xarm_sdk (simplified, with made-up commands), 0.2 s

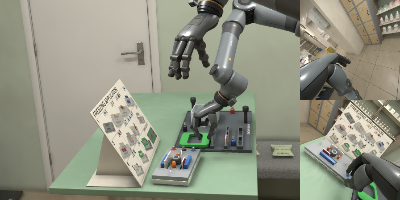R 534 -101 103, 3 0 -100, 98 -22 3, 17, tips 17 30 124, 25 64 125, 6 64 124, -13 40 67. L 602 336 462, 0 0 -100, -71 -70 0, 96, tips 17 13 122, 29 -106 123, 6 -107 125, -18 -107 121. Camera 682 1517 748, 2 -96 -29, -100 0 -7
right.set_servo_cartesian([533.8, -100.6, 102.6, 178.1, -0.4, 77.4])
right.set_gripper_position(149)
right.move_thumb(16.6, 30.5, 123.7)
right.move_index(25.0, 63.8, 125.0)
right.move_middle(5.6, 63.8, 124.4)
right.move_ring(-13.1, 40.3, 66.7)
left.set_servo_cartesian([602.1, 335.8, 462.4, 179.9, 0.0, -45.2])
left.set_gripper_position(850)
left.move_thumb(16.9, 12.6, 122.0)
left.move_index(29.1, -106.0, 123.5)
left.move_middle(5.6, -106.9, 124.6)
left.move_ring(-18.0, -107.0, 121.0)

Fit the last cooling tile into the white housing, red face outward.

right.set_servo_cartesian([497.5, -142.4, 101.5, 179.2, -0.1, 77.9])
right.set_gripper_position(153)
right.move_thumb(16.7, 30.3, 123.7)
right.move_index(25.4, 64.2, 125.0)
right.move_middle(5.6, 63.9, 124.7)
right.move_ring(-13.3, 40.2, 65.9)
left.set_servo_cartesian([601.8, 336.4, 462.4, 179.9, 0.0, -45.2])
